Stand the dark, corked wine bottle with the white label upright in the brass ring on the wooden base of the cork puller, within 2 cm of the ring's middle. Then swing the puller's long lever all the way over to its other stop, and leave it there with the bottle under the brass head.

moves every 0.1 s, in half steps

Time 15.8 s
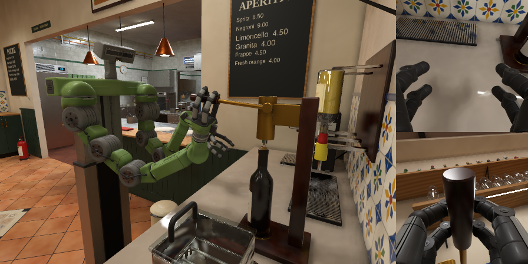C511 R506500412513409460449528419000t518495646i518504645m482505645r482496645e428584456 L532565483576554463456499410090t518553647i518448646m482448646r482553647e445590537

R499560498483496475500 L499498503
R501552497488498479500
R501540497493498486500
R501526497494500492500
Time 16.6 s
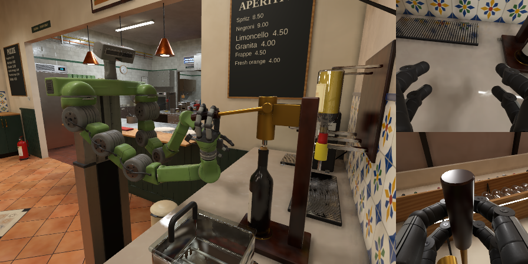C511 R506511412496404471456527415000t518495646i518504645m482505645r482496645e434576453 L532565483576554464457500410090t518553647i518448646m482448646r482553647e445590537

hold
hold
L499500498
hold
L499500498
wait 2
R501506497t500521489i500474485m500474485r500526485
R501504497502500503500t500508496i500490495m500489495r500511495
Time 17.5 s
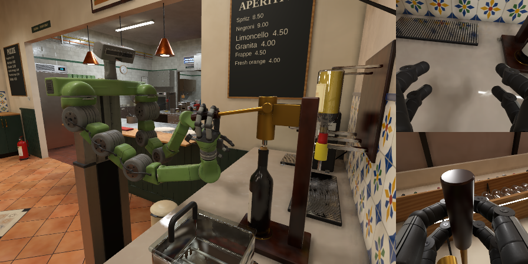C511 R506511412496404471456527415000t518495646i518504645m482505645r482496645e434576453 L532565483576554464457500410090t518553647i518448646m482448646r482553647e445590537

R499500498503502505500t500499500i500500499m500500499r500499500
R497494499504502507500i500501500m500500499
R492492503t500497500i500502500m500502500r500498500
R484494508502500503500t500492499i500508500m500508500r500492500
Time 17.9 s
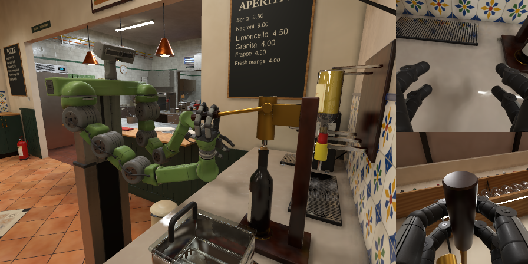C511 R506511412499405470454527415000t518493647i518507646m482507646r482493646e432579454 L532566483576554464457500410090t518553647i518448646m482448646r482553647e445590537

R469498515502500503500t500487500i500514501m500514501r500486501
R458506523t500483500i500519501m500518501r500482501
R449514531503500505500t500482500i500520501m500519501r500481500
R442522539507500510500r500486500
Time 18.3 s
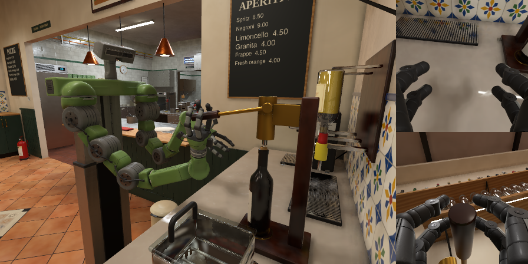C511 R498512417503405467454527416036t518473647i518525647m482526647r482475647e423589458 L532565483576554464457500410090t518553647i518448646m482448646r482553647e445590537

R434532546509500513500
R430536551511500517500
R430538551512502518500
R435534547511502517500
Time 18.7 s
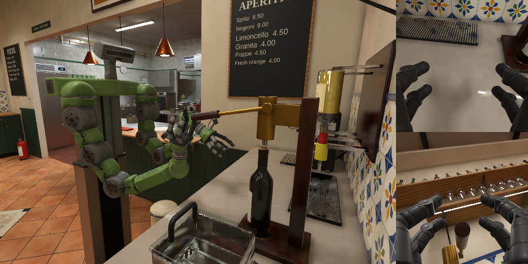C511 R484520428515410459450528418050t518467646i518533647m482533647r482467647e403603467 L532565483576554463457500410090t518553647i518448646m482448646r482553647e445590537

R451526535508500512500
R468516521504500507500
R485508510
hold
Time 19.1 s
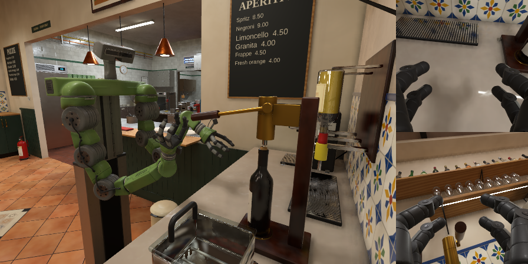C511 R477524433522413456448528420050t518467646i518533647m482533647r482467647e392607470 L532565483576554464457500410090t518553647i518448646m482448646r482553647e445590537

hold
hold
hold
hold
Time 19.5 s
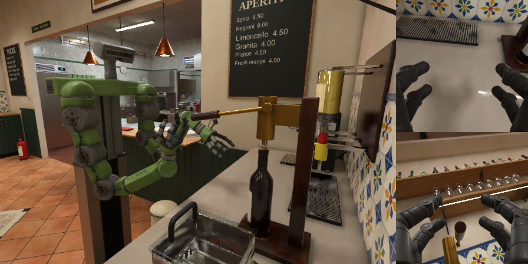C511 R477524433521413456448528420050t518467646i518533647m482533647r482467647e392607470 L532566483576554464457500410090t518553647i518448646m482448646r482553647e445590537

R497500499
R499500498
R499500498
hold
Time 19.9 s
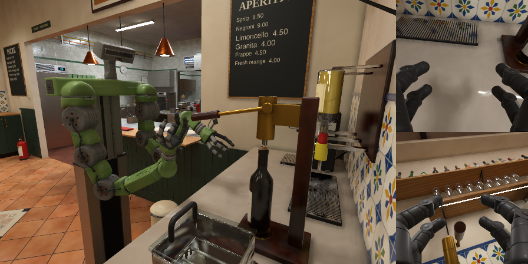C511 R477524432521413456448528420050t518467646i518533647m482533647r482467647e392607470 L532566483576554464457500410090t518553647i518448646m482448646r482553647e445590537

hold
hold
hold
hold
